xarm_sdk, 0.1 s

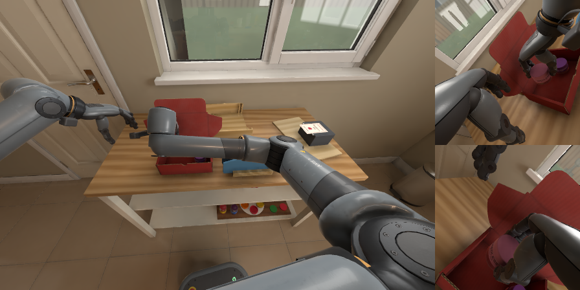R 604 78 141, 8 1 -100, 100 2 8, 52, tips 17 14 123, 27 88 128, 6 78 125, -16 82 121. L 598 227 226, 6 -5 -100, -73 68 -8, 74, tips 17 -2 124, 28 -92 125, 6 -92 125, -17 -93 121. Base. Camera 129 -18 565, 69 -16 -71, -22 -97 0
right.set_servo_cartesian([603.5, 78.5, 140.6, 175.7, -0.6, 90.9])
right.set_gripper_position(458)
right.move_thumb(17.2, 14.5, 123.4)
right.move_index(27.2, 87.8, 128.0)
right.move_middle(5.6, 77.7, 125.2)
right.move_ring(-15.7, 81.7, 121.1)
left.set_servo_cartesian([598.3, 226.6, 225.7, -175.3, 0.2, -133.1])
left.set_gripper_position(654)
left.move_thumb(17.1, -1.6, 124.0)
left.move_index(27.7, -92.0, 124.9)
left.move_middle(5.6, -91.9, 124.6)
left.move_ring(-16.7, -92.6, 121.1)
base.move(0.0, 0.0, 0.0)

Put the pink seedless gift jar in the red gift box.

right.set_servo_cartesian([604.1, 78.5, 123.7, 175.7, -0.6, 90.9])
right.set_gripper_position(323)
right.move_thumb(17.6, 29.4, 121.3)
right.move_index(29.2, 90.7, 127.0)
right.move_middle(5.6, 65.9, 122.6)
right.move_ring(-15.8, 81.6, 121.1)
left.set_servo_cartesian([598.2, 226.5, 225.8, -175.2, 0.2, -133.1])
left.set_gripper_position(657)
left.move_thumb(16.6, -1.4, 123.9)
left.move_index(27.5, -91.4, 124.4)
left.move_middle(5.6, -92.0, 124.5)
left.move_ring(-16.8, -92.7, 121.1)
